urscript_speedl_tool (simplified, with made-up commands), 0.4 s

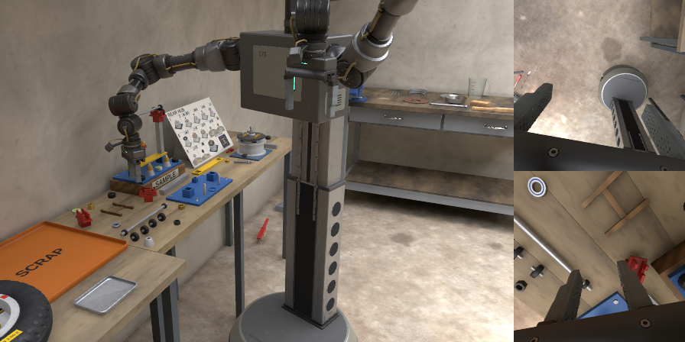R -470 647 1663, 0 100 0, -62 0 79, 43. L 123 245 1074, 0 100 0, -73 0 68, 110. Base. Camera 785, 0 35 94, 100 0 0

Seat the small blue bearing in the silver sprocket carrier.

right: speedl(in_tool([0.195, -0.127, 0.052, 0.00, 0.00, 0.00]), a=5)
right: rq_move(155)
left: speedl(in_tool([0.000, 0.000, 0.000, 0.00, 0.00, 0.00]), a=5)
left: rq_move(0)
set_base([0.000, 0.000, 0.000])
